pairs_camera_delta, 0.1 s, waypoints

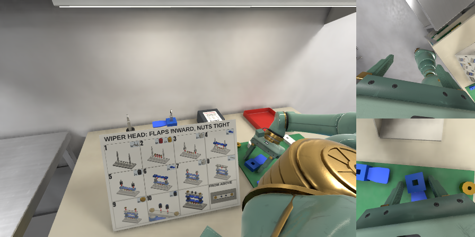R 315 188 667, -44 85 30, -50 -50 70, 64. L -484 173 41, 0 81 58, 66 -44 61, 110. Base. Head -49 35. Camera 567, 0 -81 -58

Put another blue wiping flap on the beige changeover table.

R: position x=-2 y=-14 z=-8 rotation rx=+0.2 ry=+0.0 rz=+0.0 | L: position x=+0 y=+0 z=+0 | base forward=+0 left=+0 turn_left=+0.1 | head pan=+0.1 tilt=+0.1
